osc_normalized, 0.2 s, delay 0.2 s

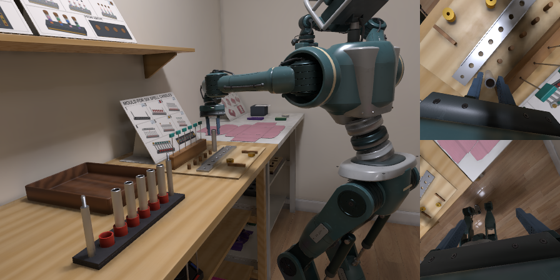R 361 -208 343, 0 0 -100, 0 -100 0, 110. L 553 195 96, -22 13 -97, 51 86 0, 31. Base. Camera -529 1016 377, 78 -58 -23, -60 -80 -5

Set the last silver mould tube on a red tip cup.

[0.000, 0.000, 0.000, 0.000, 0.000, 0.000, -1.00, 0.000, 0.000, -0.002, 0.000, 0.000, 0.000, 0.80, 0.000, 0.000, 0.000]
